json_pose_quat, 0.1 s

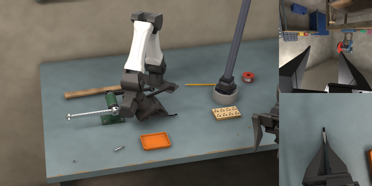R 252 -137 24, -40 34 -85, 69 72 -4, 8. L 350 297 112, 95 0 -31, 6 98 19, 75. Camera 1498 555 1128, -68 -45 -58, -55 84 0
{"right": {"position": [0.252, -0.137, 0.024], "rotation": [0.261, -0.363, -0.890, -0.087], "gripper": 0.008}, "left": {"position": [0.350, 0.297, 0.112], "rotation": [0.582, 0.079, 0.807, 0.058], "gripper": 0.075}}

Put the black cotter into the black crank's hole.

{"right": {"position": [0.264, -0.150, 0.049], "rotation": [0.200, -0.352, -0.912, -0.063], "gripper": 0.000}}
